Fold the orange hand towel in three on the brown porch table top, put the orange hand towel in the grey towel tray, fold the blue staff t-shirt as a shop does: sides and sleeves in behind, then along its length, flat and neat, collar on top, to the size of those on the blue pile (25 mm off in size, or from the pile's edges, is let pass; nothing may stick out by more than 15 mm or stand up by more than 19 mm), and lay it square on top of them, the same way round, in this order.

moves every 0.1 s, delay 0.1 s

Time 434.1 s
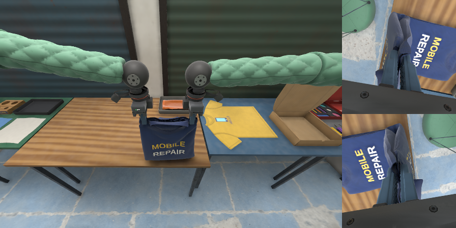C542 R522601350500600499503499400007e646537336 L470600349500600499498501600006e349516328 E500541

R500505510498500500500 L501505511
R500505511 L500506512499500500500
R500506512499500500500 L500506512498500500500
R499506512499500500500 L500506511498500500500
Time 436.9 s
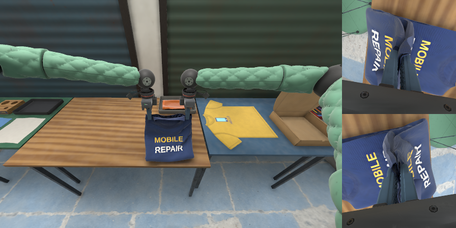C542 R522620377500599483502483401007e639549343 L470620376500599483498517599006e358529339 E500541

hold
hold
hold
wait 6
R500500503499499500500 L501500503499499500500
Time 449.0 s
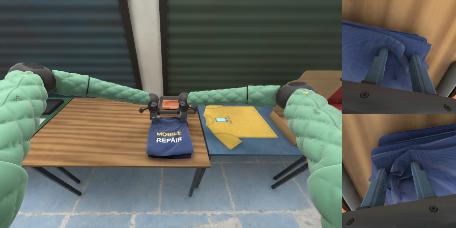C542 R521668421500599511502511401037e623570353 L469669419500599511498489599034e376551354 E500541

R500502496497500500490 L500500497497500500490
R501501496499500500495 L500500496498500500500
R501501496499500500492 L500501496499500500494
R501501496498500500500 L501500496498500500500
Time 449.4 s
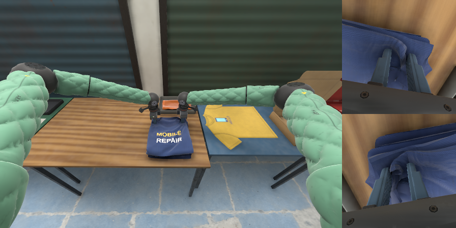C542 R521669420500600508502508400020e622570353 L469669418500600507498493600019e376552354 E500541

R500502496498500500495 L501500496498500500495
R500502495498500500500 L500501496498500500500
R501501495498500500495 L500500495498500500496
R501501495498500500500 L500501495498500500500
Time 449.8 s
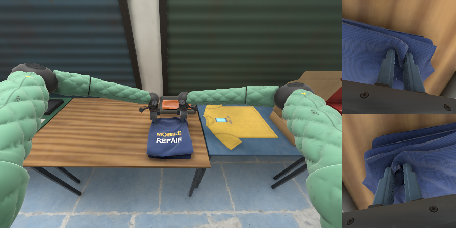C542 R521669419500600504502504400011e622570352 L469669417500600504498496600011e376552354 E500541

R501501495498500500496 L500501495498500500497
R501501495497500500500 L500500495497500500500
R501501495 L500500495
L500501496499500500500
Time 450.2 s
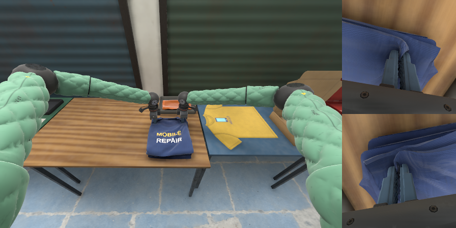C542 R521669417500600501502501400006e622571352 L470669415500600501498499600006e376553354 E500541

R500501497499500500500 L500500497499500500500
R500501498499500500497 L500500498499500500497
hold
L500500498500500500504
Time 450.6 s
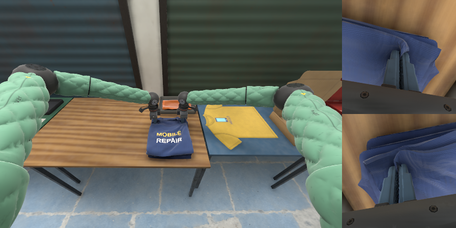C542 R521669417499600500502500400004e622571352 L470670415500600500498500600003e376553354 E500541

L500500498500500500495
R501501497
hold
hold
hold
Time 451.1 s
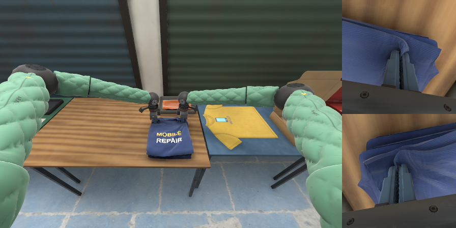C542 R521669417499600501502501400004e622571352 L470670415500600500498500600003e376553354 E500541

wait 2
R501498498498500499500 L500497498498500500500
R501494498496500499500 L500493498497500500500
R500491499496500500500 L500491499496500500500
R500490499496500500500 L500491499496500500500
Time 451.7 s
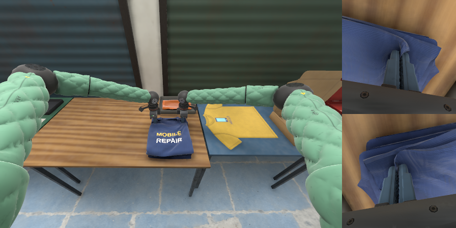C542 R521668417500600497502497400004e622571352 L470668415500600497498503600003e376553354 E500541

R500490499496500500500 L500490499496500500500
R500490500496500500500 L500490499496500500500e508502504
R500491501496500500500 L500491501496500500500
R500492501496500500500 L500492503496500500500
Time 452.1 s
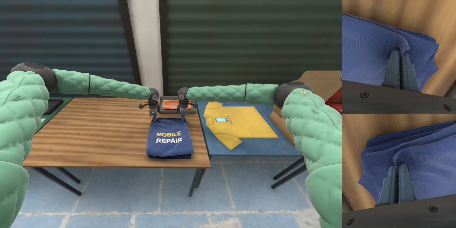C542 R521664417500600491502491400004e621570353 L470664415500600491498509600003e376552354 E500541

R500493501496500500500e488501506 L499492503496500500500
R501493502496500500500 L500492503496500500500
R501491502496500499500 L500492503496500500500
R501491502496500499500 L500492502496500500500
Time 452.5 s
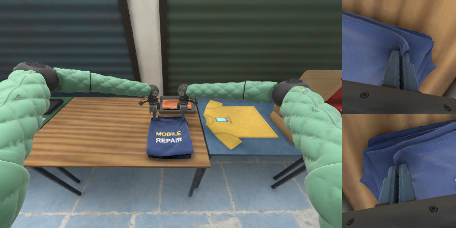C542 R521660418500599484502484401004e619568354 L470660417501599484498516599003e378551355 E500541

R500492502496500500500 L499492503496500500500
R500493502496500500500 L499493503496500500500
R500495503496500500500 L500496503496500500500
R501498503496500500500 L500498505496500500500
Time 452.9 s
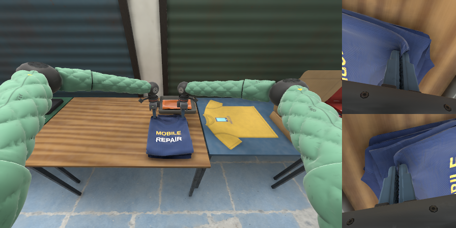C542 R521658419500598479502479402004e617567355 L469658418501598479498521598003e379552355 E500541

R501500503496500500500 L500499505496500500500e518509509
R501500504496500500500 L500500505496500500500
R501500503496500500500 L500499505496500500500
R501500503495500500500 L499500504496500500500
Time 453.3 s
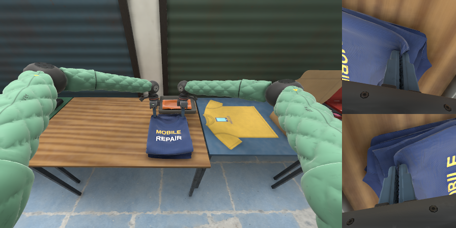C542 R522659422500596472502472404004e614569356 L469659421501596472498528596003e383553357 E500541

R500502502 L499501503497500500500
R500504501498500499500 L499504502498501500500
R500504500 L500505502498500500500
R501504501499500500500 L500505501
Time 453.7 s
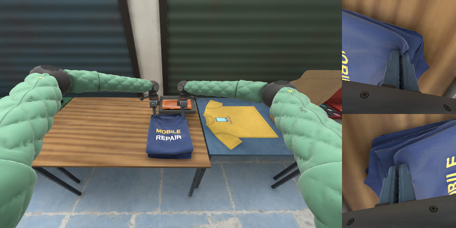C542 R522660423501595468502468405004e611571357 L469660423501595468498532595003e385555358 E500541

R501505501498500500500 L500504501499500501500
R501505500 L500504502
R500505500 L500505501499500500500
R500505500e487507504 L499505499
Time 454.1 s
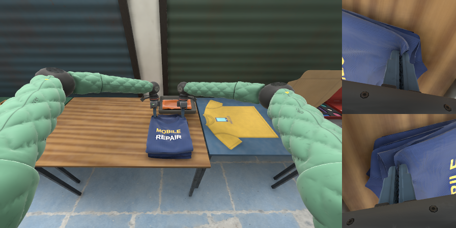C542 R522663423501594466502466406004e610573357 L469663424501594466498534594003e387558359 E500541

R500505499e486507505 L499505499
R500504499 L500505500
R500502499
L500499499
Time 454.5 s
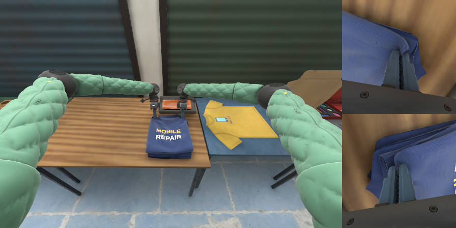C542 R522666424501594466502466406004e609574358 L469666424501594466498534594003e388560359 E500541

hold
hold
hold
R500499499 L500499499
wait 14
R500499499500500500510 L500499499501500500510
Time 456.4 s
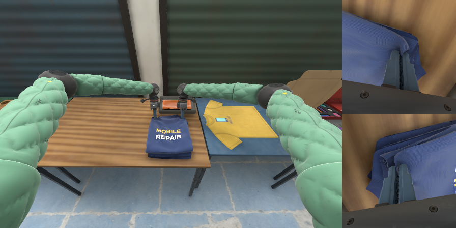C542 R522666424501594466502466406004e609574358 L469666424501594466498534594003e388560359 E500541

R500500500505500500508 L500500500505500500500
R500501501510500501518 L500501502509500500520
R500502502512500501500 L500501503512501501500e502498501
R501502504513500500520 L500501504513500501511
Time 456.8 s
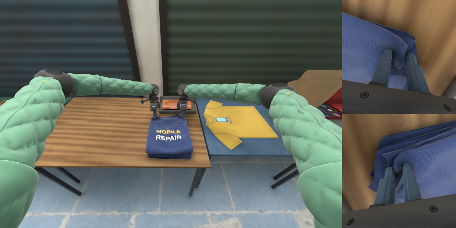C542 R522667424500597475502475403021e611573357 L469667425501597475498525597023e386559358 E500541

R501501505513500500500 L500500505514500500500
R500500506514500500511e502498499 L500501505514500500511
R500499506514500500500e501497500 L500499505513500500500
R500497506513500501500 L500497506513500500500
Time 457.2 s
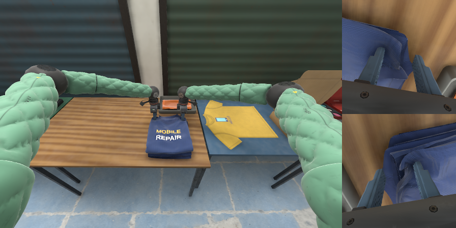C542 R522668428500600499502499400044e617570355 L469668428500600498498502600045e381554356 E500541

R501498507508500501500 L498498508508500500500
R503499510503500500500 L498499510e509506504
R504500512 L497500512e514508507
R503500512 L497499511
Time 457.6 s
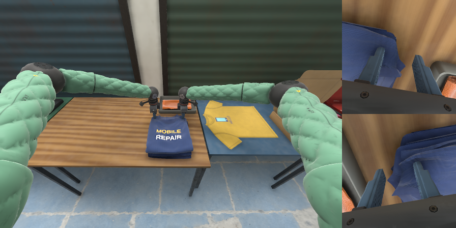C542 R523668432500600505502505400044e617570355 L468668433500600505498495600045e382553357 E500541

R503500510 L496499510
R503500508 L497499508
R503498508 L497498508
R503499508 L497499509
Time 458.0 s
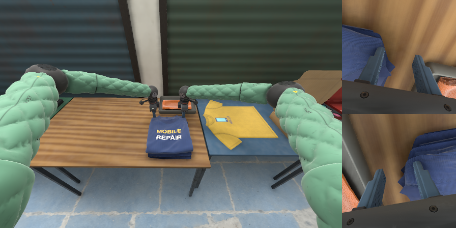C542 R524668436500600505502505400044e616570355 L467668437500600505498495600045e383554357 E500541

R503500509 L498499509
R503499509 L498498508
R502495506 L498496505
R501491503 L498492503
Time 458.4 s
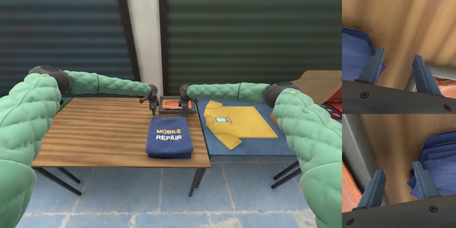C542 R525669440500600505502505400044e614571356 L465668441500600505498495600045e384556357 E500541

R501489502 L499489502
R502489501 L499489502
R503489499e494499503 L498489500
R504489497e493501504 L496488497e505499502
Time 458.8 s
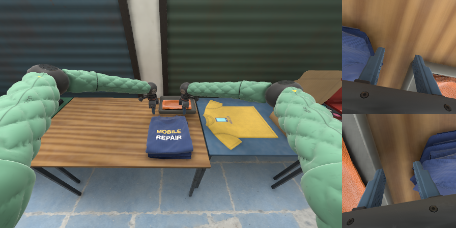C542 R526665442500600505502505400044e615570356 L465665442500600505498495600045e383554357 E500541

R504487496e496500502 L496487495
R504486495 L496486495
R504489494 L496490493
R504488495 L496488495
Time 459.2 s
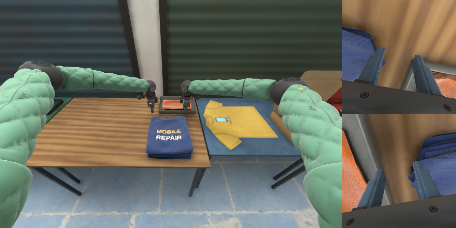C542 R528659440500600506502506400044e618566355 L463659440500600505498495600045e380550356 E500541

R505488495 L496488495
R505489495 L496488495
R502493496 L498492497
hold
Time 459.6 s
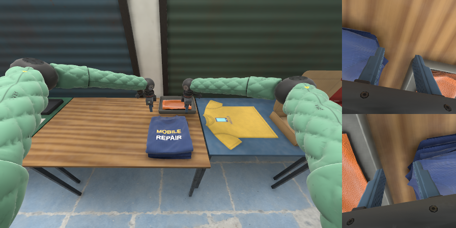C542 R529656438500600506502506400044e620564353 L461656439500600505498495600045e378548354 E500541

R500498500 L500499499
hold
hold
R500498498
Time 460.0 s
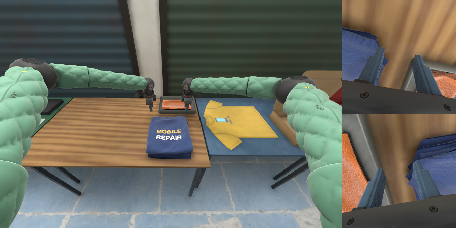C542 R529656439500600505502505400044e620564353 L461656439500600505498495600045e378548354 E500541

R506496492500500502509 L494495492500500499509
R516492482499500505500 L484491482499501495500
R524488475498500508518e531503483 L477488474499501492514e467505482
R525486473498500509500 L475488472499501491500e466504479
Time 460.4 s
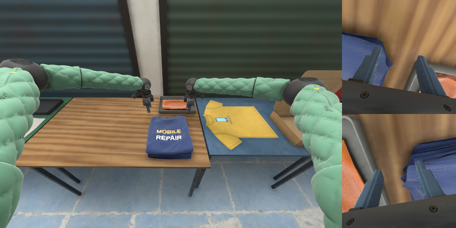C542 R535653432493600504502504400062e631563347 L455653432507600504498496600062e367547348 E500541

R525487473498501509509 L475488472498501492509
R526489473498501508500 L475489473498501492500
R526490474498500508509 L475490473498501491509
R526489474498500509500 L474490473498501491500
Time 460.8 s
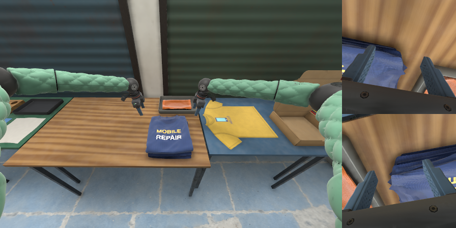C542 R545648422482598502501502400079e644563339 L446648423518598502499498600080e354547339 E500541

R523492472498500510507e528506474 L478492472499501491507e472510475
R518498468499500510500 L484497468499500490500e474510474
R516502466499500511508 L487501466499500489508e474514472
R516504465499500512500 L487504465500500488500e476518472
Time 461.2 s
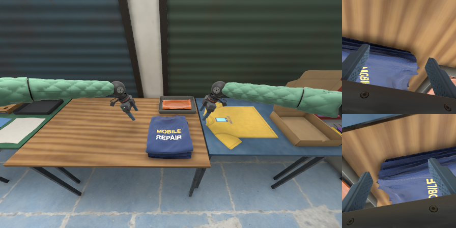C542 R555646408465594500500500400095e663566320 L436646408535594500500500600095e334551321 E500541

R516503466500500511508 L488503466500500488507
R516503466500500511500 L487504466500500489500
R516504465499500512507 L487504465500500489508
R516503465499500512500 L488503465500501488500e481515468
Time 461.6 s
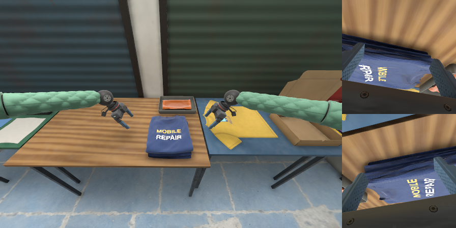C542 R561648395451587500500500400110e672569308 L431649395548588501500499600110e325556309 E500541

R512502474500500509500 L491502474499501491500e488508479
R506501488 L495500488499500496500e497506494
L499500498e502504504
Re496500507 L500500501500500500500e502501506
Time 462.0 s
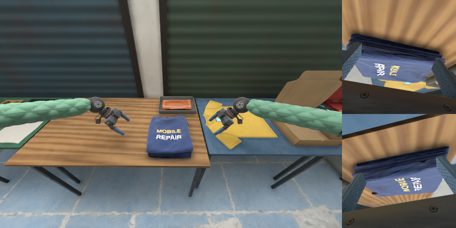C542 R565650387443582500500500400110e679572296 L427649388557582500500500600110e318560298 E500541

hold
hold
L512497490500500505487
L524497483500500510475
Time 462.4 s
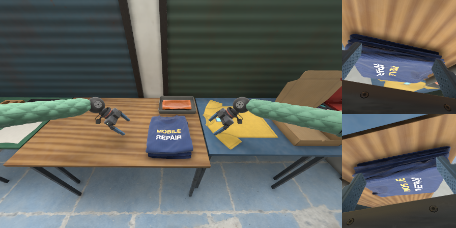C542 R565650387443582500500500400110e679571296 L428650387556583500500500600110e318560297 E500541

L528497482500499511500
L528497483500499511469e516487527
R500499499 L527498483500500511500
L526497483500500512487
